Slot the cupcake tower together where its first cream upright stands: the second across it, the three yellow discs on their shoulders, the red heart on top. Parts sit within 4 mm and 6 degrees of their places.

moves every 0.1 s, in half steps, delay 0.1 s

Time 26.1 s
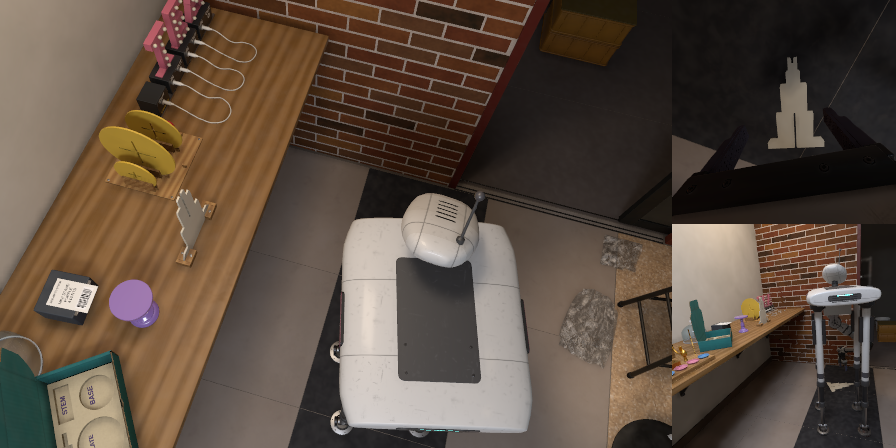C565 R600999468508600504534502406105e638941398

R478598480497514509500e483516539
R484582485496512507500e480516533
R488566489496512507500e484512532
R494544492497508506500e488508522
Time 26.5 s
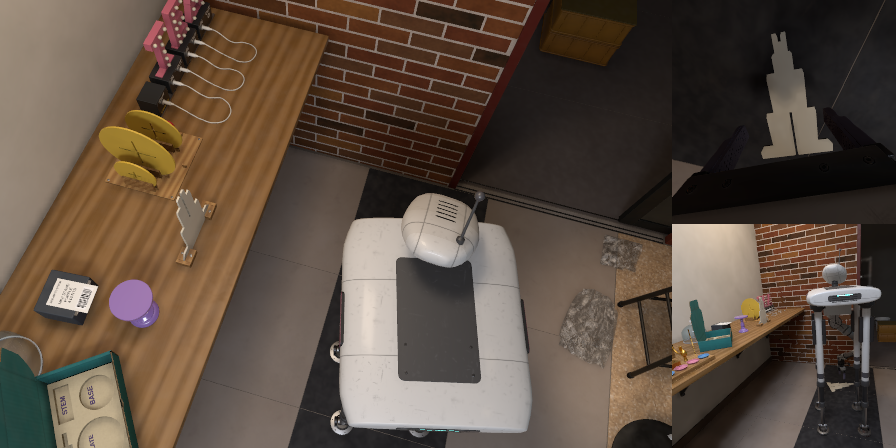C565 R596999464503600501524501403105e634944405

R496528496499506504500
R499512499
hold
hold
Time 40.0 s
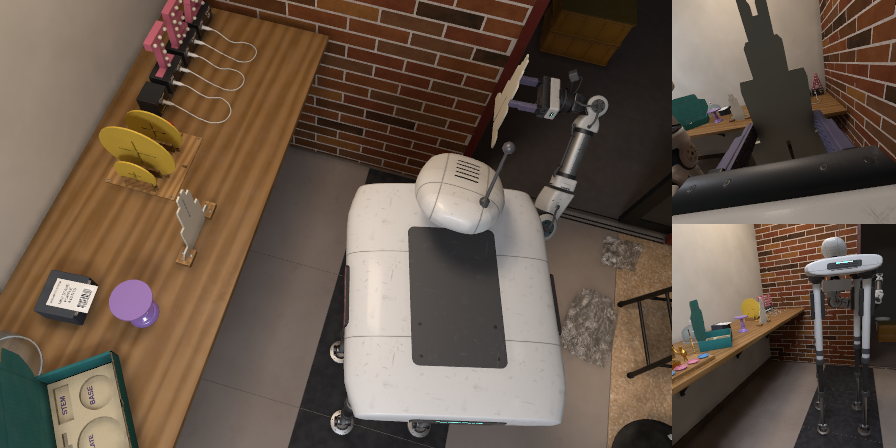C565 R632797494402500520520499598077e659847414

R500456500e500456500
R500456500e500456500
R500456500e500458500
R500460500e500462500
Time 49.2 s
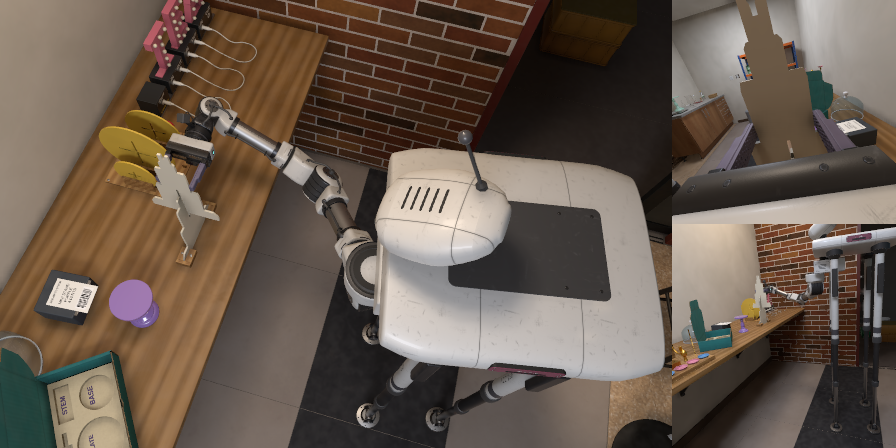C565 R410802412473500404404499527077e503830431

R501538499501500499500
R500532500
R500524500
R500518500
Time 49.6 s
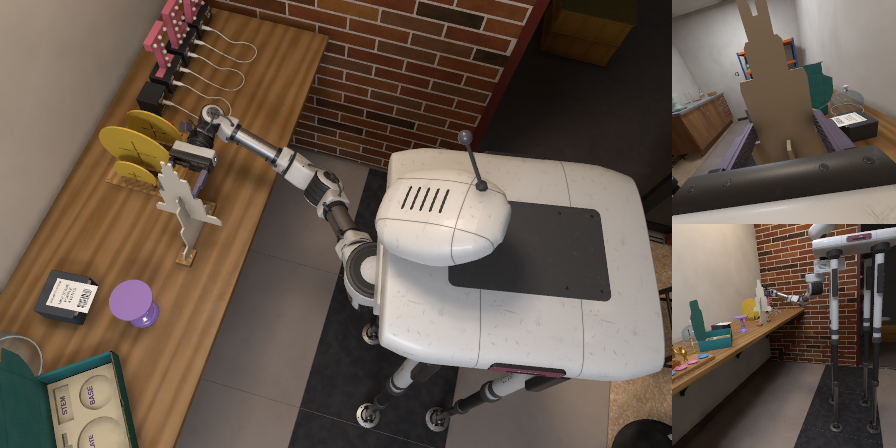C565 R410809412473501404404500527077e504833430

R500512500
R500506500
R500502500
hold
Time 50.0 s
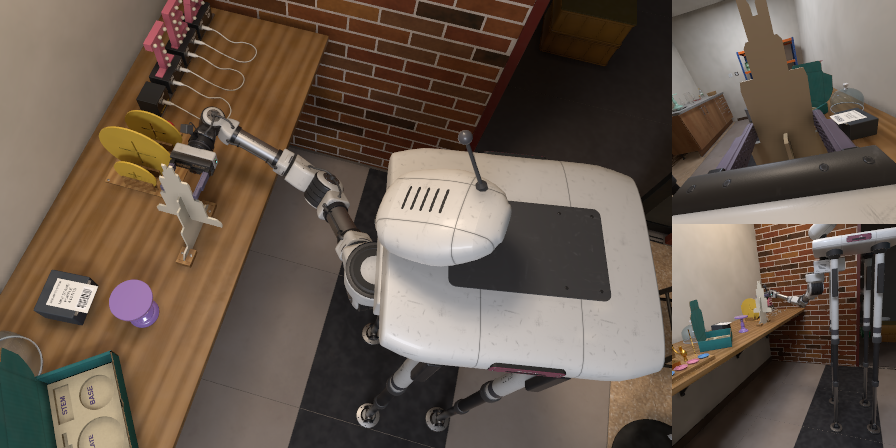C565 R410810412473501404404500527077e504834430

hold
R500512500
R500526500
R500544500e506514497
R500556500
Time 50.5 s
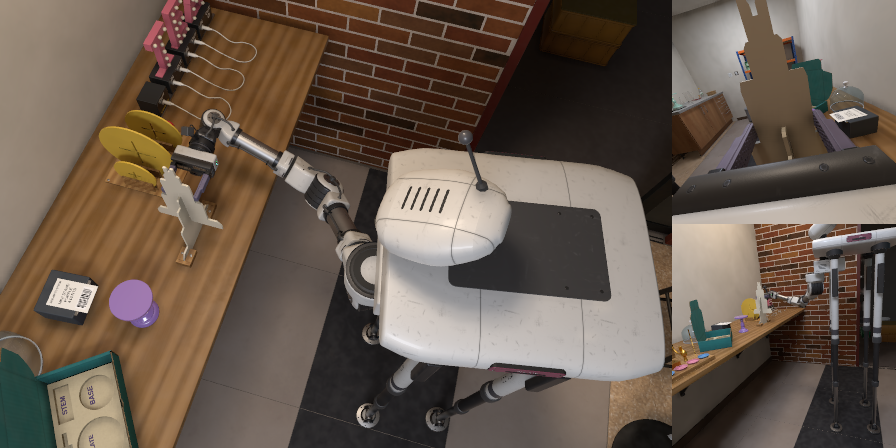C565 R410815412473501404404500527077e504836429

R500562500
R501564499
R501562499
R500562500
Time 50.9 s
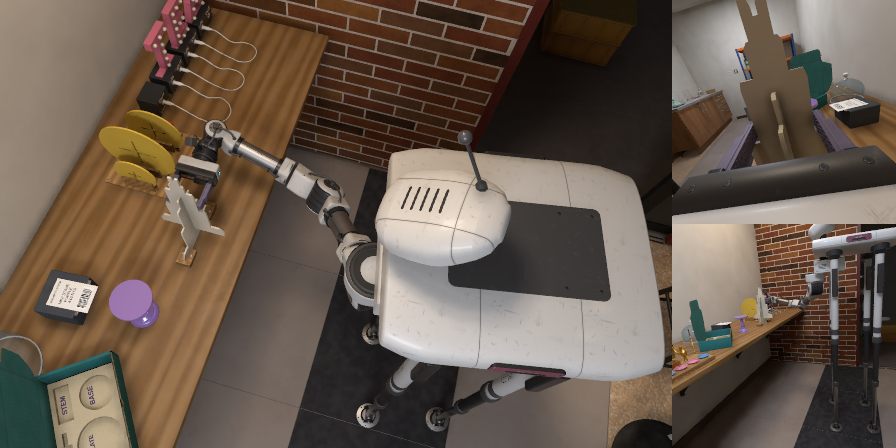C565 R410828412473501404404500527077e505841427

R500554500
R500544500
R500528500
R500516500500500500519
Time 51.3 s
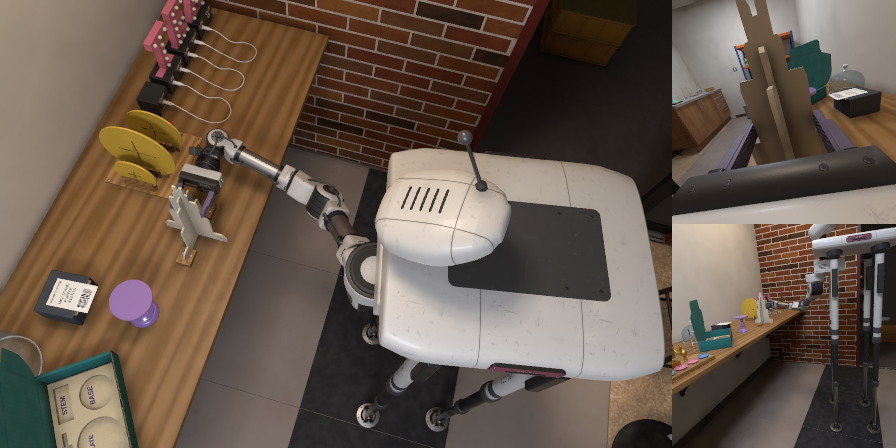C565 R410837412473501404404500527077e505844425

R500508500
hold
hold
hold
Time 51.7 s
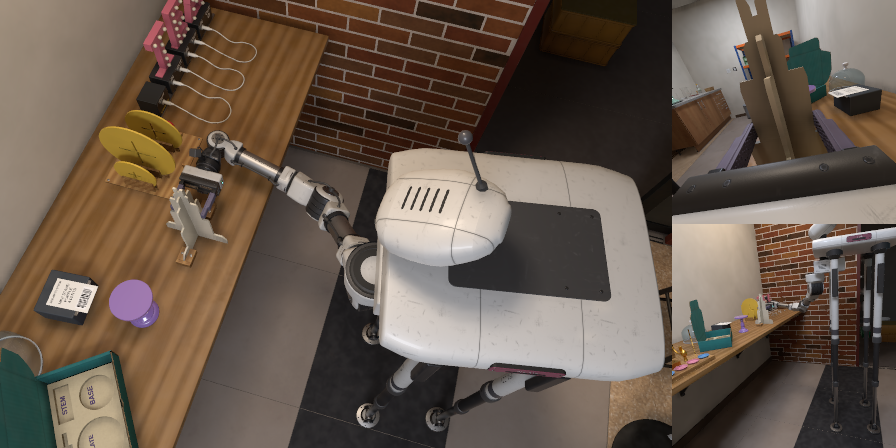C565 R410838412473501404404500527088e505845425

hold
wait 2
R503500506
R505500515
R510498531
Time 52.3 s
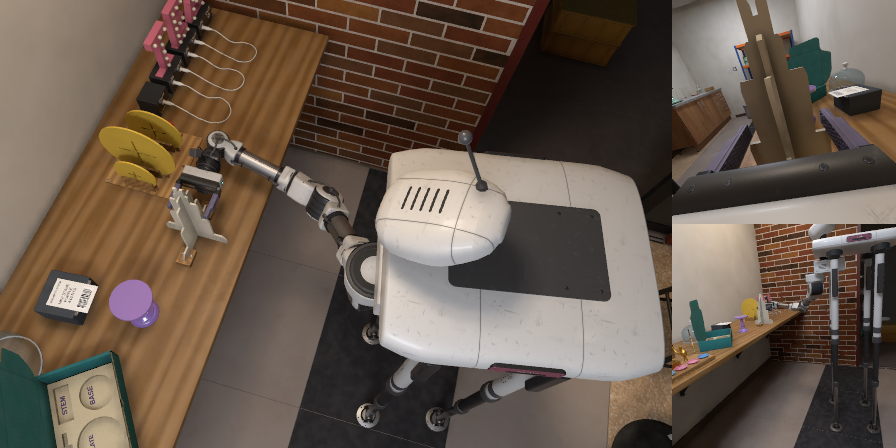C565 R410838413473501404404500527096e505844425

R513498545500500500460
R514500549500504500460
R513500548501512499460
R510500534503522497500
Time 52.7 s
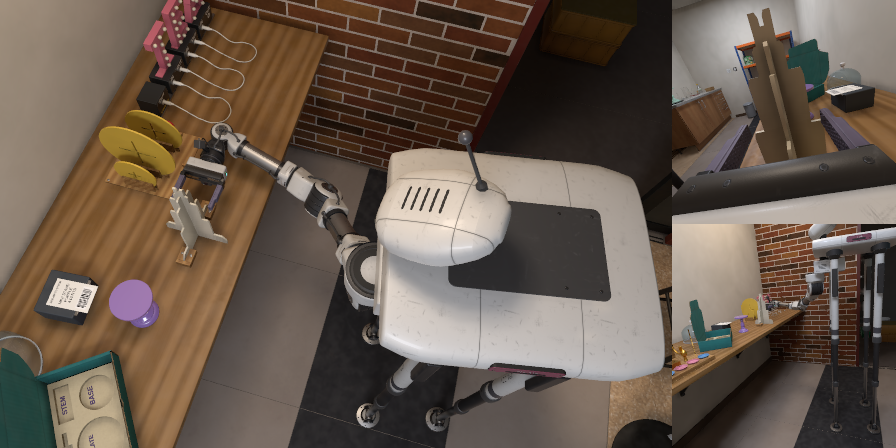C565 R413838421471501404404500529091e505841427

R506498520503530497460
R506498508503536497460e581538499
R506498505503538494470
R506496505503538494500
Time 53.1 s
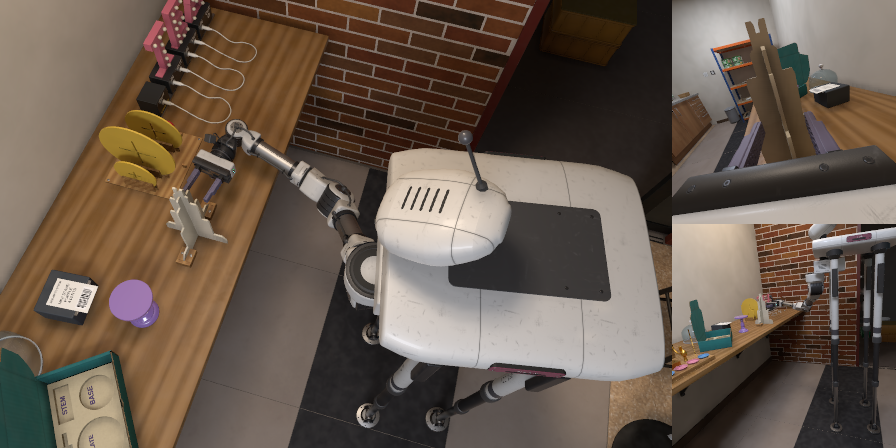C565 R414838425455503411411501545056e515846427

R504496507501538496500
R503496511503540497500
R503496514503540497500
R501496517504538496500
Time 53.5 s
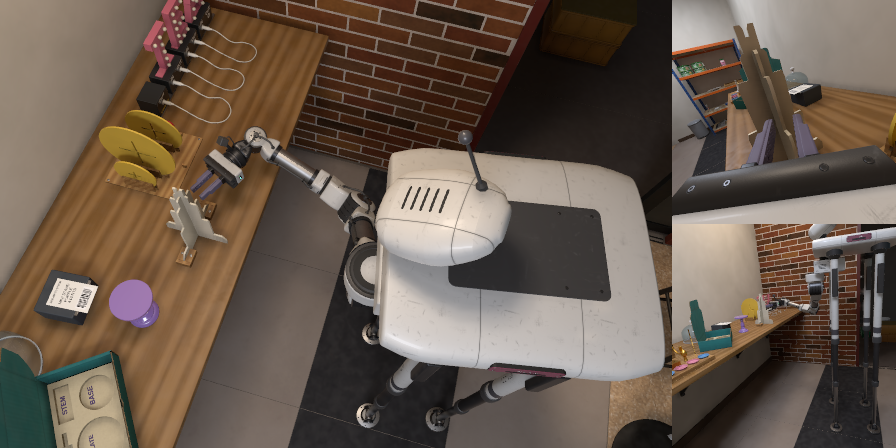C565 R415837427430507429429502570026e533855423

R499498518503538494500
R496498521501538496500
R494498524501538496500
R491498527503538497500
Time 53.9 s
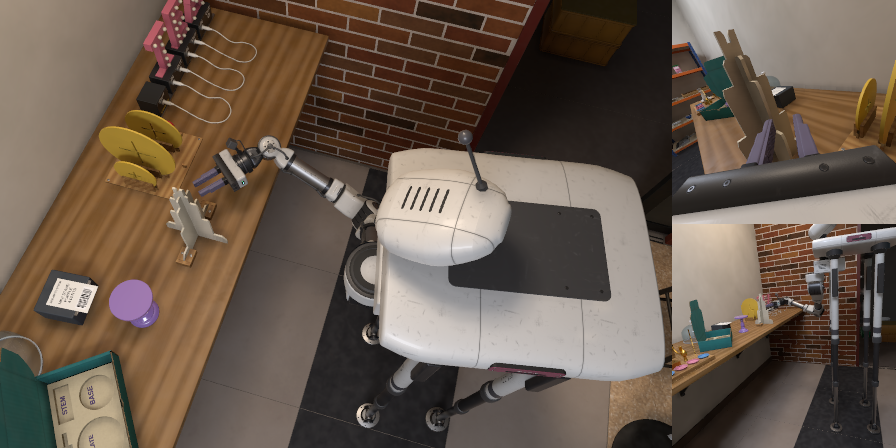C565 R415836430414510450450503587026e542859419

R490498531504540496500e537498496
R487500534501540496500e533490503
R484500540501540496500e527482509
R482502543501538496500e519478512
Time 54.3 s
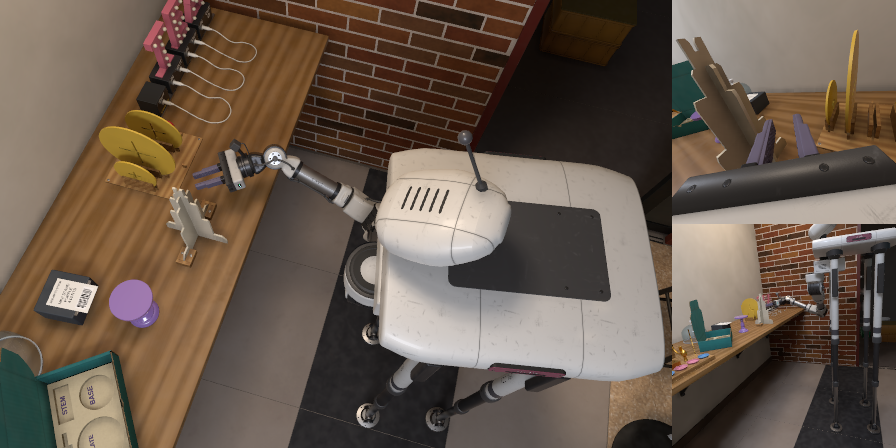C565 R413836436405513473473502596026e547859419

R479504546503538494500e509474517
R473504549503538494500
R469504551501538496500
R469504548501538496500
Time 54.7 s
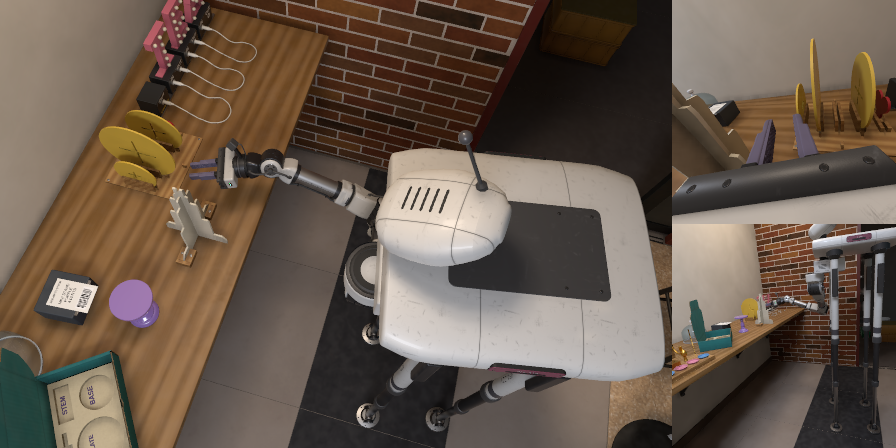C565 R407837446401516501502501600026e548854422

R472506545501536496500
R480504533501530499500
R487504523501520499500
R493504510501510499500
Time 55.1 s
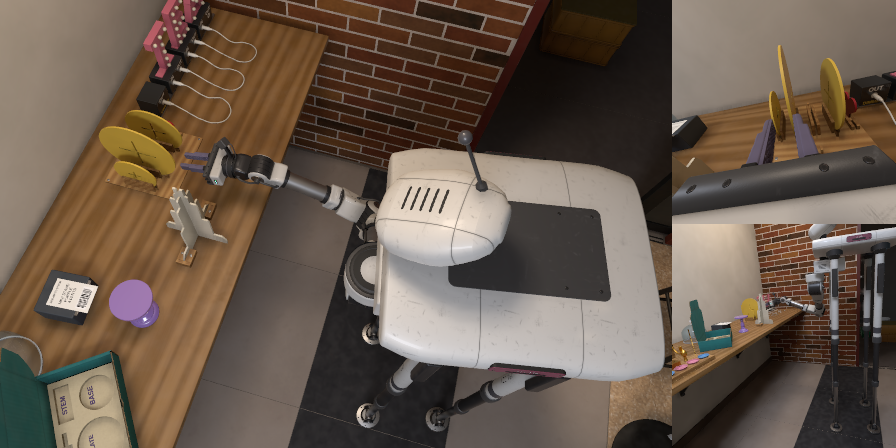C565 R402837454404517523523500597026e539860419

R499502504
hold
hold
R492502503
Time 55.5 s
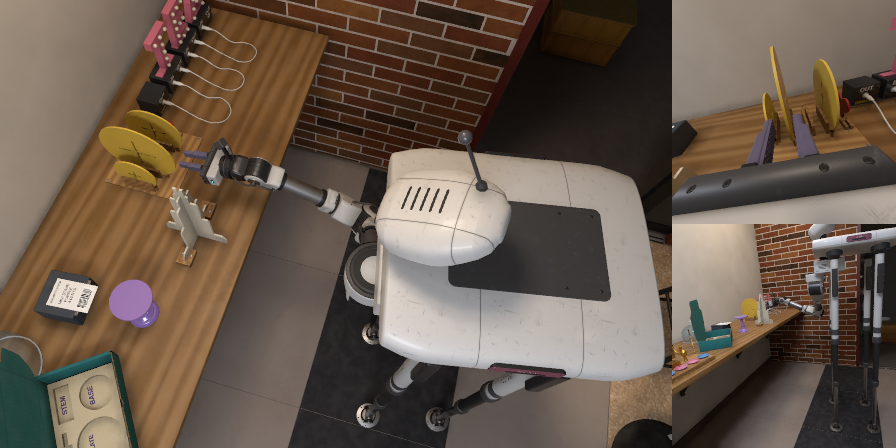C565 R402837454405518525526499597026e538861418

R480504506499502499500
R465506511
R458508516
R452510516
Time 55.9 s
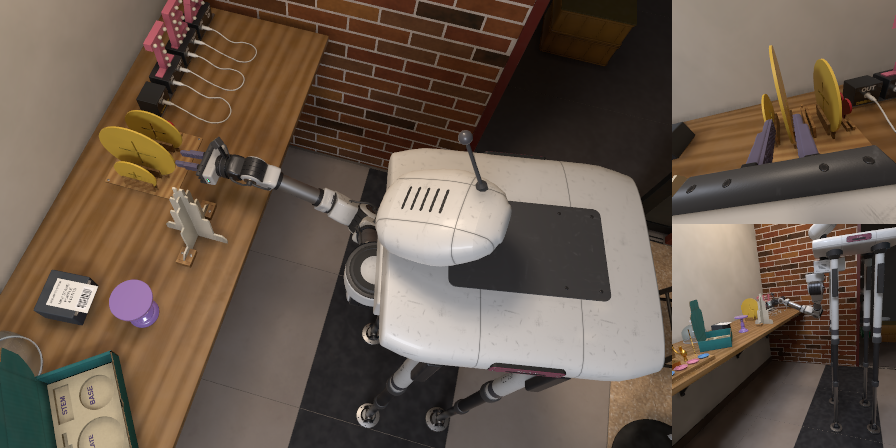C565 R398838456405519526527500596026e535860419

R454510514
R461508510
R473506508500502500474
R486502503
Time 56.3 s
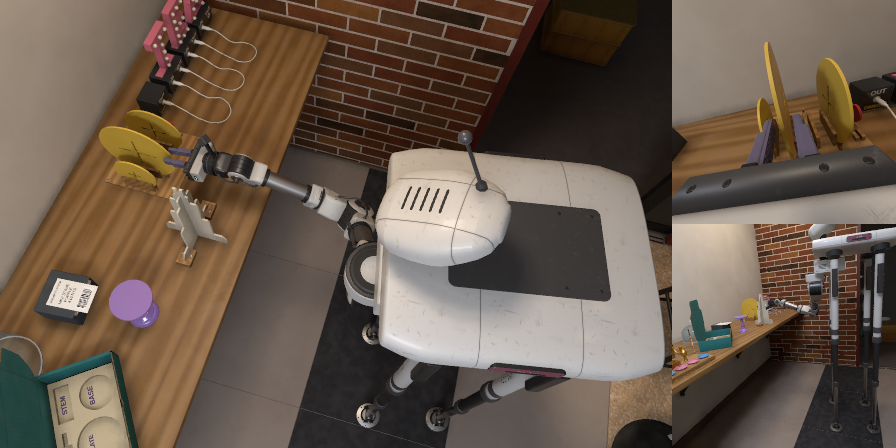C565 R388840459405519526527500596026e526857421

R494500503
R497500500
hold
hold
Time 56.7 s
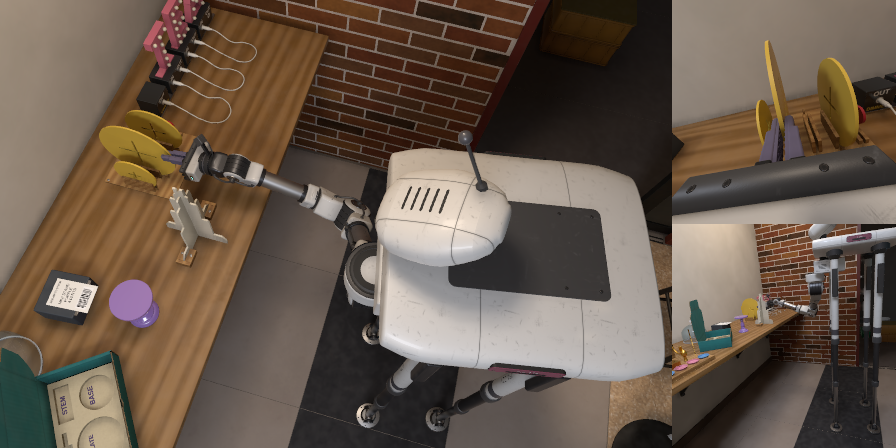C565 R387840459405519526527500596005e525857421

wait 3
R500496503
R500488503e502492507
R500472503
R501454501
